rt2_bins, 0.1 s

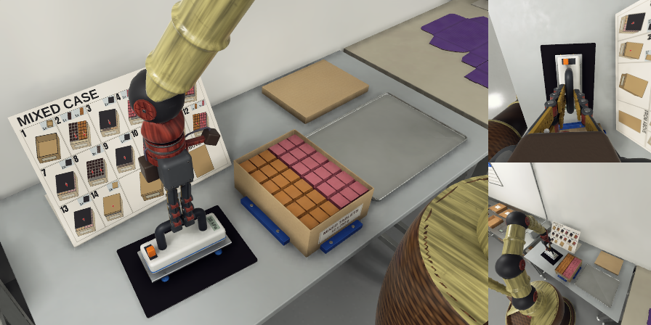R 496 330 134, 0 0 -100, 99 -10 0, 17. Base. Camera -6 545 778, 58 -43 -69, -60 -80 -1

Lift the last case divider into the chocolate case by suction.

0 128 128 135 128 128 128 237 128 128 128
